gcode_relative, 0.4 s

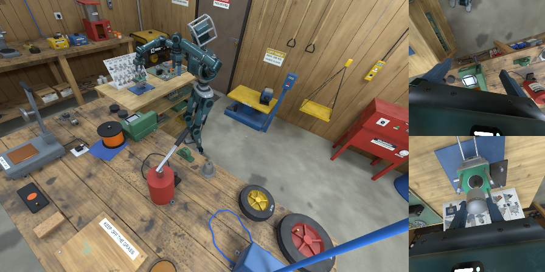R 576 -314 1076, 14 -24 -96, 86 50 0, 43. L 390 357 1351, 0 0 -100, 0 100 0, 110. Base. Camera 767 1513 1887, -37 -62 -69, -90 41 12

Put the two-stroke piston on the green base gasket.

T1 G91 G1 X1.2 Y6.0 Z-6.0 A-1.4 B-0.7 C0.4 S32.7
